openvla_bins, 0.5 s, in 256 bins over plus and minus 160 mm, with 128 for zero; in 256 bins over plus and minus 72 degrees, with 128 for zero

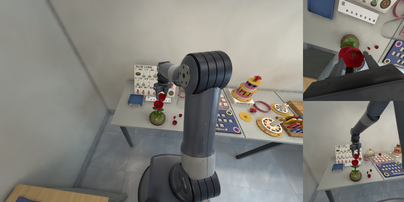R 72 -36 748, 1 64 77, 88 -37 30, 61. Base. Head 6 50. Camera 824, 0 -64 -77

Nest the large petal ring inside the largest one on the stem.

120 136 123 128 128 128 139 128 128 128 128 128
